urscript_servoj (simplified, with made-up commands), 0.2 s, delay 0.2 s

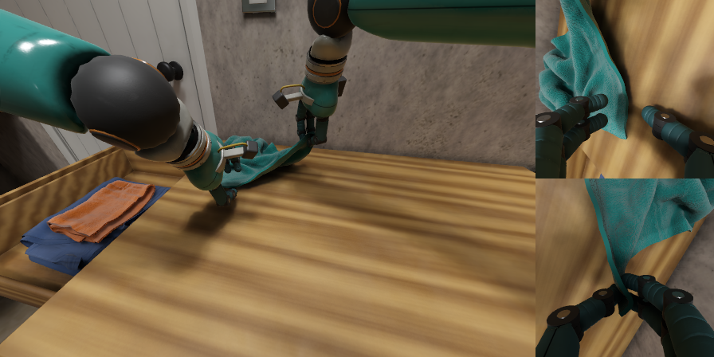R joints 76 28 -60 77 50 -83 39, 599 -47 901, 41 -1 -91, 85 38 38, 0, tips 0 -8 145, 12 4 147, -12 3 147. L joints 75 52 -90 117 26 -66 108, 494 115 847, 64 -10 -76, -76 -14 -63, 35, tips 0 27 146, 12 -25 147, -12 -26 147. Torso joints 485. Base. Head 6 34. Camera 196 9 1059, 82 8 -56, 10 -99 0
right: servoj([1.3290, 0.4876, -1.0431, 1.3499, 0.8796, -1.4435, 0.6762])
right: rq_move(255)
right: set_thumb([0.000, -0.008, 0.145])
right: set_index([0.012, 0.004, 0.147])
right: set_middle([-0.012, 0.003, 0.147])
left: servoj([1.3128, 0.9057, -1.5721, 2.0470, 0.4540, -1.1529, 1.8894])
left: rq_move(184)
left: set_thumb([0.000, 0.027, 0.146])
left: set_index([0.012, -0.025, 0.147])
left: set_middle([-0.012, -0.026, 0.147])
set_torso([0.485])
set_base([0.000, 0.000, 0.0000])
set_head([0.1006, 0.5995])

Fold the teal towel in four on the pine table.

right: set_thumb([0.000, 0.019, 0.129])
right: set_index([0.012, -0.018, 0.135])
right: set_middle([-0.012, -0.018, 0.135])
left: servoj([1.2826, 0.8320, -1.5737, 1.9873, 0.3537, -1.1672, 1.9091])
left: rq_move(183)
left: set_index([0.012, -0.026, 0.147])
left: set_middle([-0.012, -0.026, 0.146])
